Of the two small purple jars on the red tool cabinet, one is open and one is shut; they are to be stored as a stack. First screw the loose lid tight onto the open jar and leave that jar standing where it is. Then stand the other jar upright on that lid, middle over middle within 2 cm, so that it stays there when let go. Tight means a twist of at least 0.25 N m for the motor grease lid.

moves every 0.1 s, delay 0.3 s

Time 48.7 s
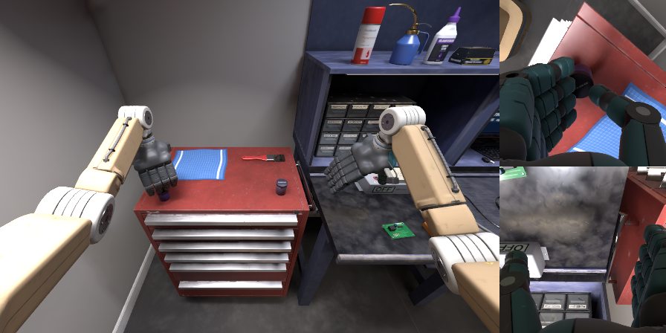C537 R594618387500597525400500500156t500404681i543593684m514593684r486593684l457593684e600590294 L411629393500600500441500581019t500523681i543478685m514478685r486478685l457478685e414577310

L511479498t500511500i500492499m500491499r500491499l500492499
L527483499501501498500t500516500i500486499m500486499r500486499l500486499
L543489499502502496500t500519500i500483500m500483500r500483500l500483500
L551494499503502494500t500517500i500486500m500486500r500486500l500486500
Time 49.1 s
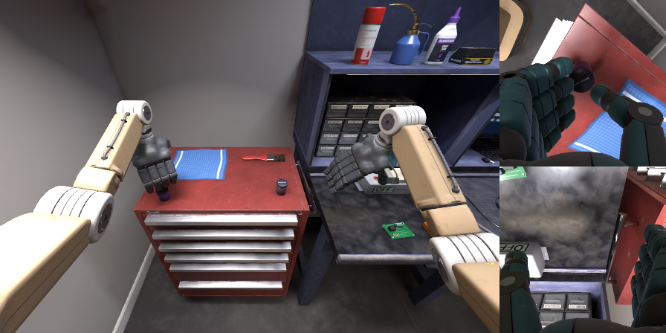C537 R594618387500597525400500500156t500404681i543593684m514593684r486593684l457593684e600590294 L413623393499600501441499581025t500526680i543475684m514475684r486475684l457475684e414577310

L554497500504502493500
R500498498 L554499499504502492500
L554499499504502491500
L553498499505502490500t500502500
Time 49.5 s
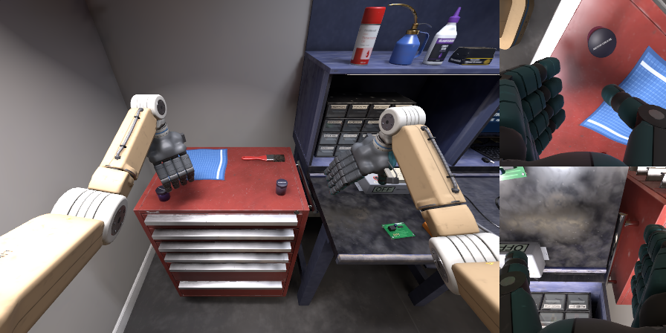C537 R594618387500597525400500500156t500404681i543593684m514593684r486593684l457593684e600590294 L428619394505600504442500582057t500542681i543459684m514459684r486459684l457459684e420579311

L553498499505503490500
L553498499505503490500
L554498500506503490500
L553499499506503490500
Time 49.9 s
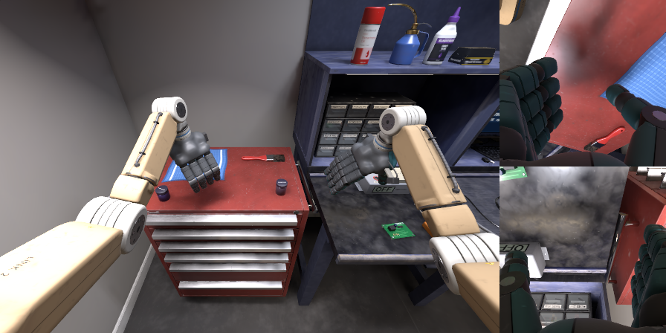C537 R594618387500597525400500500156t500404681i543593684m514593684r486593684l457593684e600590294 L455619394519598511445501584067t500548680i543456684m514456684r486456684l457456684e429584310

L552499499506502491500
L552498499505502491500
L553498499505503491500
L553499500505502492500
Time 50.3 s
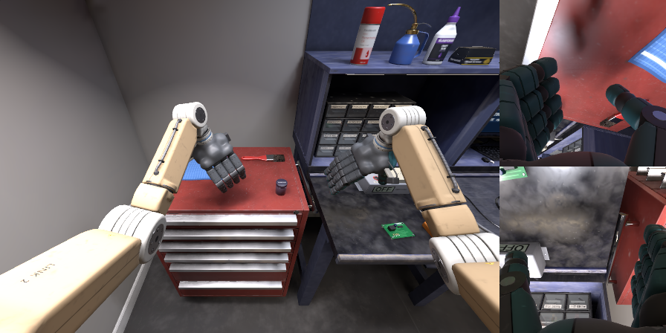C537 R594618387500597525400500500156t500404681i543593684m514593684r486593684l457593684e599590294 L476619395531594517449501586067t500548680i543456684m514456684r486456684l457456684e438588308

L553499500505502493500
L551501499505502494500
L546504499504501496500
L536505499502500497500
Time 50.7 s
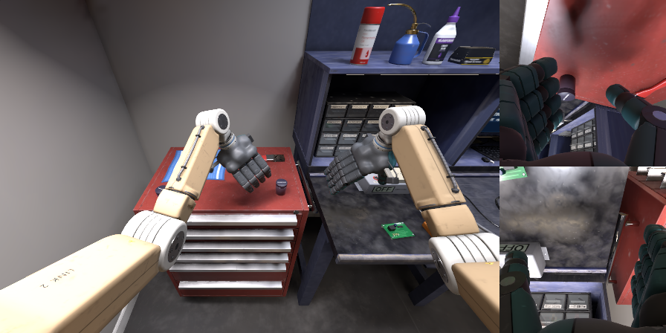C537 R594618387500597525400500500156t500404681i543593684m514593684r486593684l457593684e599590294 L503619396543587523452501588067t500548680i543456684m514456684r486456684l457456684e449590306

L525504498
L510502498
L501499498
hold
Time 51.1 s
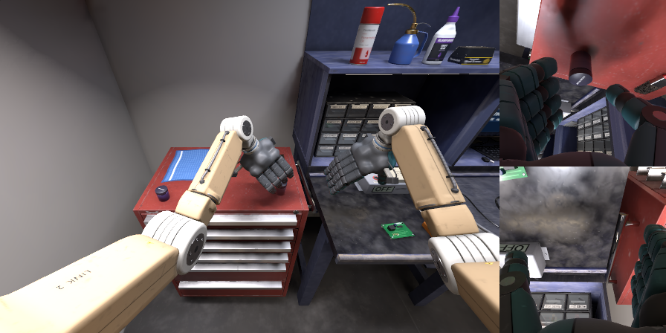C537 R593618387500597525400500500156t500404681i543593684m514593684r486593684l457593684e599590295 L520621397548584525453500588067t500548680i543455684m514455684r486455684l457455684e460589304

hold
L500508499
L501518501
L505524502
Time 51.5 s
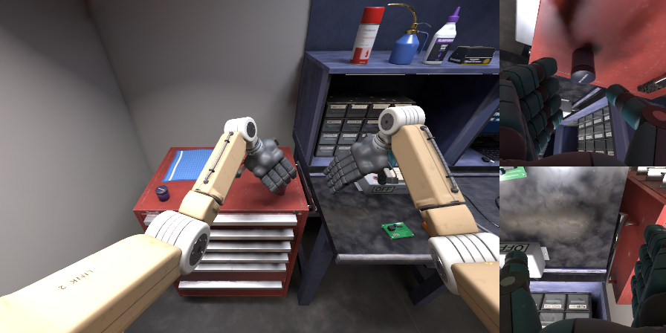C537 R593618387500597525400500500156t500404681i543593684m514593684r486593684l457593684e599590295 L524622397549584526453500588067t500548680i543455684m514455684r486455684l457455684e462588304

L509523504
L510518503
L506510501
L502503498
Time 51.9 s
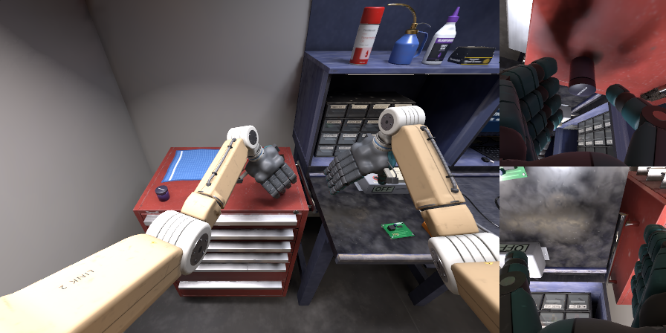C537 R593618387500597525400500500156t500404681i543593684m514593684r486593684l457593684e599590295 L526630398549584525453501588067t500548680i543455684m514455684r486455684l457455684e462588304

hold
hold
L499498497
Lt500497500i500503500m500503500r500503500l500503500
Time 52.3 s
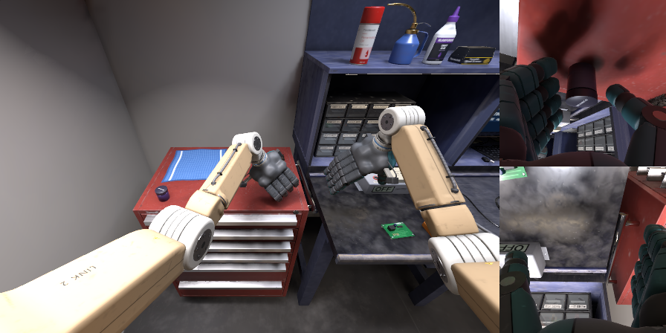C537 R593618387500597525400500500156t500404681i543593684m514593684r486593684l457593684e599590294 L528635400548584525453501588067t500548680i543455684m514455684r486455684l457455684e464586305

Lt500492500i500509500m500509500r500509500l500509500
Lt500488500i500512500m500512500r500512500l500512500
Lt500488500i500513500m500513500r500513500l500513500
Lt500488500i500506500m500506500r500506500l500506500
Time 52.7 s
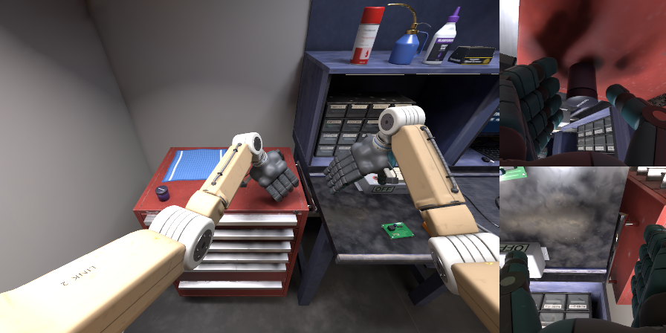C537 R593618387500597525400500500156t500404681i543593684m514593684r486593684l457593684e599590295 L528635400549584526453500588065t500547680i543457684m514457684r486457684l457457684e464586305

Lt500494500i500506500m500506500r500506500l500506500
Lt500499500i500501500m500501500r500501500l500501500
Lt500497499i500503499m500503499r500504499l500503499
Lt500492498i500504499m500504499r500504499l500504499
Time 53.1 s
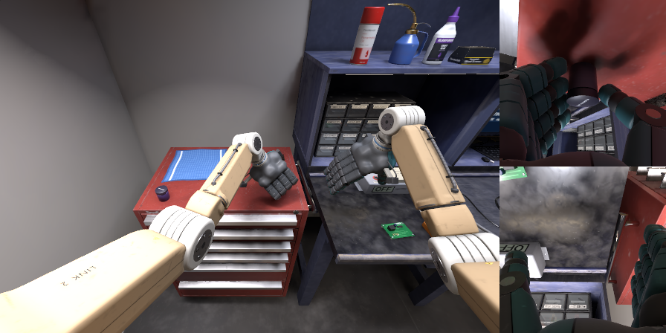C537 R593618387500597525400500500156t500404681i543593684m514593684r486593684l457593684e599590294 L528635400549584526453500588043t500537681i543469684m514469684r486469684l457469684e464586305

Lt500489496i500505498m500505498r500505498l500505498
Lt500489497
Lt500489497i500506499m500506499r500506499l500506499
Lr500506499
hold
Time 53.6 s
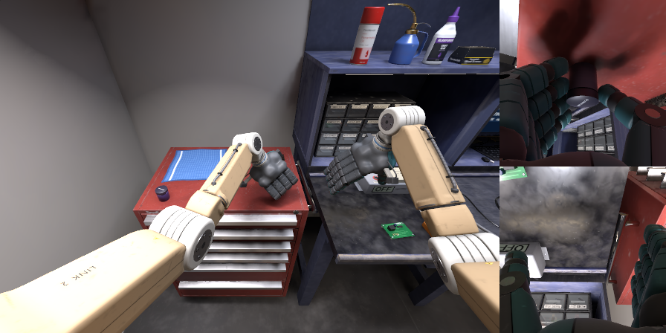C537 R593618387500597525400500500156t500404681i543593684m514593684r486593684l457593684e599590294 L528635400549584526453500588039t500535680i543470684m514470684r486470684l457470684e464586305

hold
hold
hold
hold
L498497497
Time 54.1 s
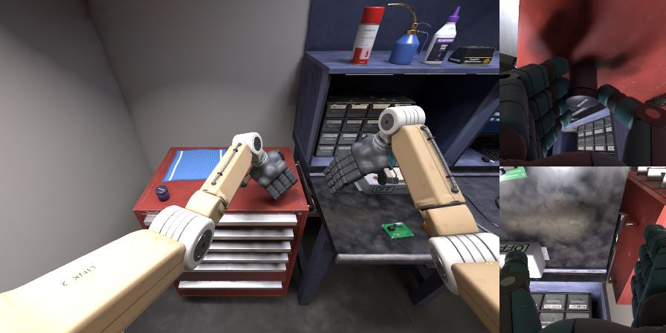C537 R593618387500597525400500500156t500404681i543593684m514593684r486593684l457593684e599590294 L528635400549584526453500588038t500534680i543471684m514471684r486471684l457471684e464586305

hold
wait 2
L498491496
L498483496
L499472497500499501500
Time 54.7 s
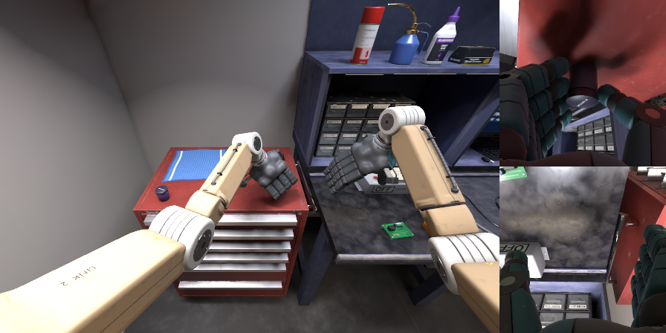C537 R593618387500597525400500500156t500404681i543593684m514593684r486593684l457593684e599590294 L528635400549584526453500588038t500534680i543471684m514471684r486471684l457471684e464586305

L497464497499497501500
L485459497499494501500
L470461496499492501500
L457474495498490501500
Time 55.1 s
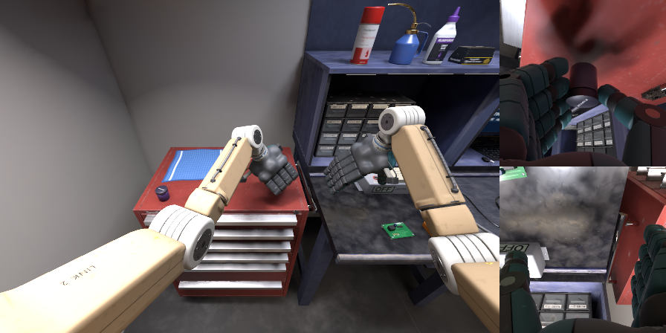C537 R593618387500597525400500500156t500404681i543593684m514593684r486593684l457593684e599590294 L528627400548584526451500587038t500534680i543471684m514471684r486471684l457471684e464585305

L448489495498489502500
L444497494498488502500
L444498494498486502500
L444498494499485502500
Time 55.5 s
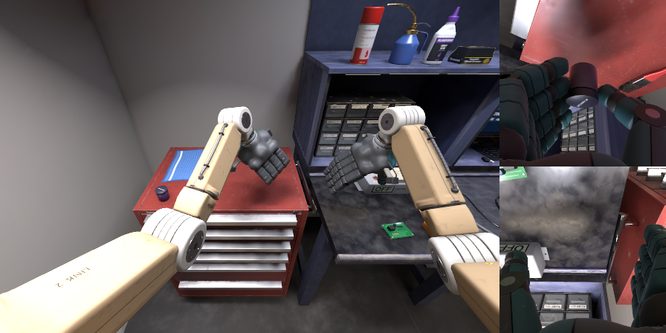C537 R593618387500597525400500500156t500404681i543593684m514593684r486593684l457593684e599590295 L514614398542585531440501580038t500534680i543471684m514471684r486471684l457471684e460588305

L445498495499485501500
L444498495499485501500
L444498495500485501500
L443498494500485501500
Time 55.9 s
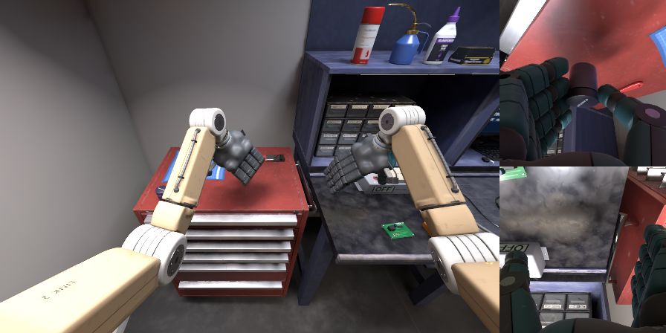C537 R594618387500597525400500500156t500404681i543593684m514593684r486593684l457593684e599590295 L490613396534586537425501566038t500534680i543471684m514471684r486471684l457471684e449596301

L443498494501485501500
L444497494501485501500
L445498494501485500500
L445497495502486500500
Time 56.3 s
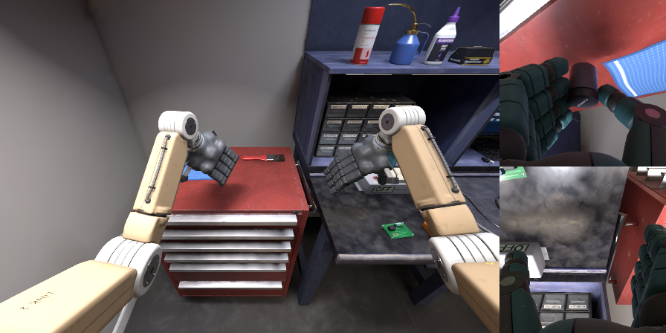C537 R594618387500597525400500500156t500404681i543593684m514593684r486593684l457593684e599590295 L470613395525587543413500550038t500534680i543471684m514471684r486471684l457471684e436601298

L444498495502487500500
L444498495502489499500
L444499494502490499500
L447501494502492500500
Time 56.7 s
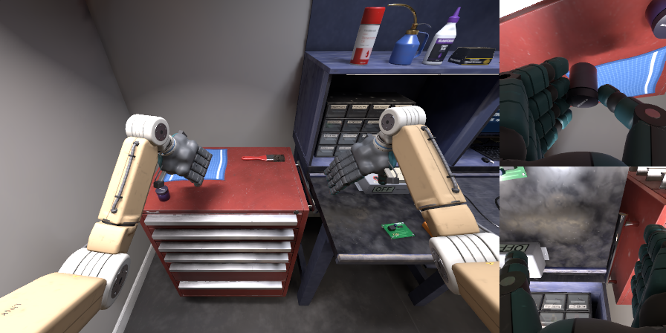C537 R594618387500597525400500500156t500404681i543593684m514593684r486593684l457593684e600590295 L443612393514585550404499528038t500534680i543471684m514471684r486471684l457471684e421604293

L452503495502494500500
L462504496
L473504497
L486502498
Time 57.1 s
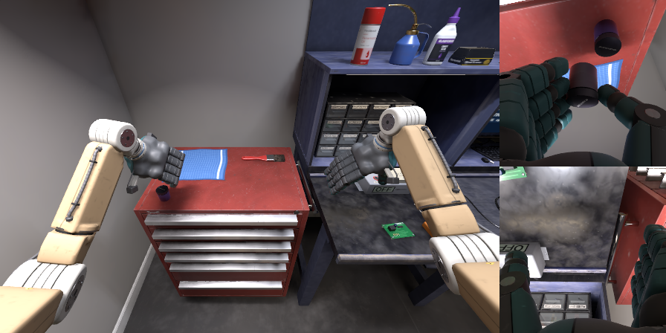C537 R594618387500597525400500500156t500404681i543593684m514593684r486593684l457593684e600590295 L420613391508584554401500514038t500534680i543471684m514471684r486471684l457471684e403602287

hold
hold
hold
L501498498500499500500
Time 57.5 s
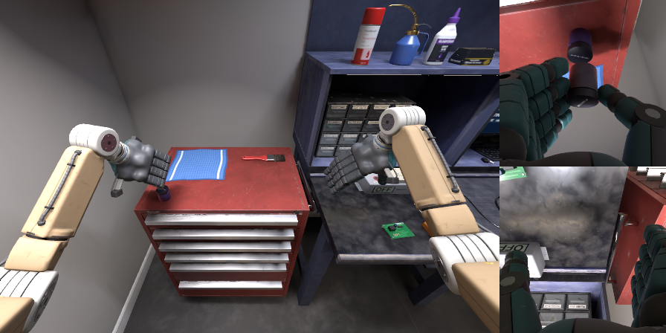C537 R594618387500597525400500500156t500404681i543593684m514593684r486593684l457593684e600590295 L411615390507583555401500513038t500534680i543471684m514471684r486471684l457471684e393600282

L500499498
L502507499498500498500
L503515499496500497500
L502514499497500498500
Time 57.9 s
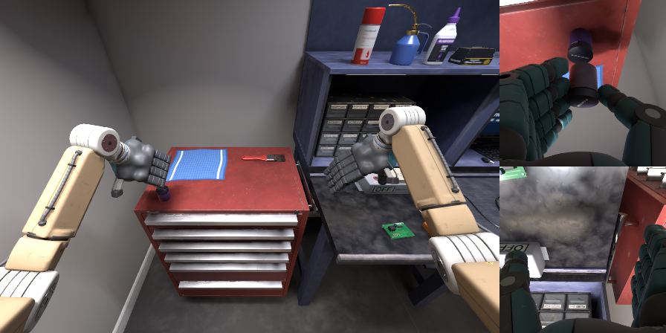C537 R594618387500597525400500500156t500404681i543593684m514593684r486593684l457593684e600590295 L411615390507584555401500512038t500534680i543471684m514471684r486471684l457471684e393600282

L501509499499500499500
L500507498
L500506498
hold
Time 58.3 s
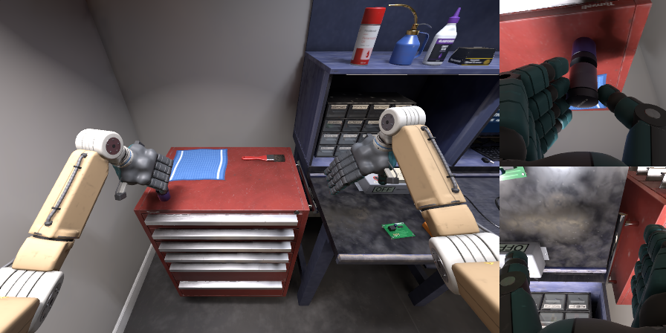C537 R594618387500597525400500500156t500404681i543593684m514593684r486593684l457593684e600590295 L412621390509585551401503512038t500534680i543471684m514471684r486471684l457471684e395601282

hold
hold
hold
Lt500493499i500504499m500504499r500505499l500504499
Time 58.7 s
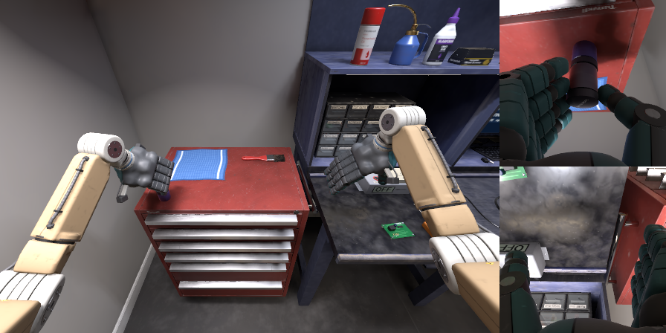C537 R594618387500597525400500500156t500404681i543593684m514593684r486593684l457593684e600590295 L412623391509585551401504512038t500534680i543471684m514471684r486471684l457471684e395602282

Lt500498500i500501500m500501500r500502500l500501500
Lt500501500i500499500m500499500r500499500l500499500
Lt500501500i500498500m500498500r500498500l500498500
Lt500502500i500498500m500498500r500498500l500498500
L500500498t500502500i500497500m500497500r500497500l500497500
Lt500506500i500493500m500493500r500493500l500493500
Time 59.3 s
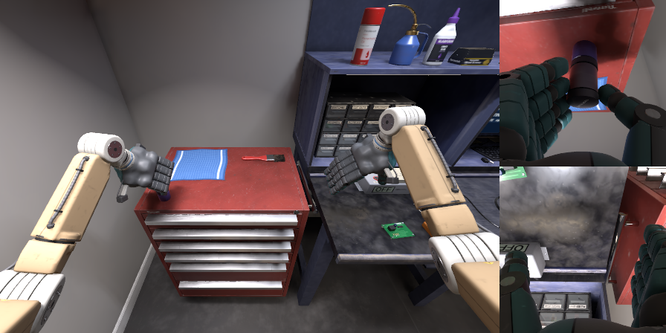C537 R594618387500597525400500500156t500404681i543593684m514593684r486593684l457593684e600590295 L412623391510585551401504512040t500536680i543470684m514470684r486470684l457470684e395602282

Lt500511500i500488500m500488500r500488500l500488500
Li500489499m500489499r500489499l500489499
Lt500507500
L499498499
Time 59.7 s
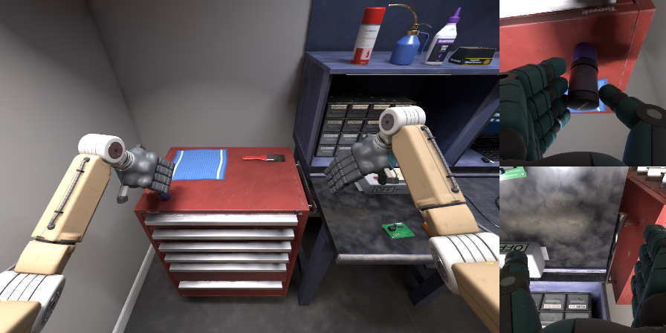C537 R594618387500597525400500500156t500404681i543593684m514593684r486593684l457593684e600590295 L412624390509586551401504512045t500538680i543467684m514467684r486467684l457467684e396602281

Li500499500m500499500r500499500l500499500
L500497498t500503500i500498500m500498500r500498500l500498500
L499490495t500509500i500492500m500492500r500492500l500492500
L498481490t500514500i500487500m500487500r500487500l500487500
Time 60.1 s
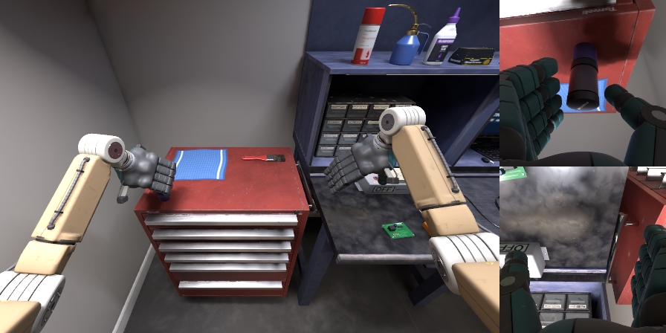C537 R594618387500597525400500500156t500404681i543593684m514593684r486593684l457593684e600590295 L412624390509585551401504512064t500546680i543456683m514456683r486456683l457456683e396602281

L498471481t500518500i500483500m500483500r500483500l500483500
L498465474t500520500i500482500m500482500r500482500l500482500
L500464468t500521500i500481500m500481500r500481500l500481500
L501467466t500521500i500484500m500484500r500484500l500484500
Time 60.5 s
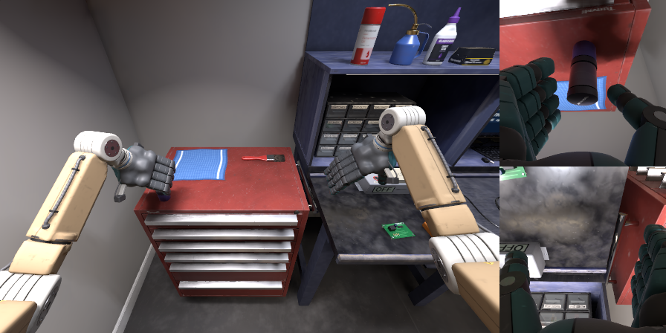C537 R594618387500597525400500500156t500404681i543593684m514593684r486593684l457593684e600590295 L411620389509585551401504512077t500552680i543450683m514450683r486450683l457450683e394601281

L502475470t500521500i500481500m500481500r500481500l500481500
L502483479t500520500i500486501m500486501r500486501l500486501
L501491489t500517500i500488501m500488501r500488501l500488501
hold
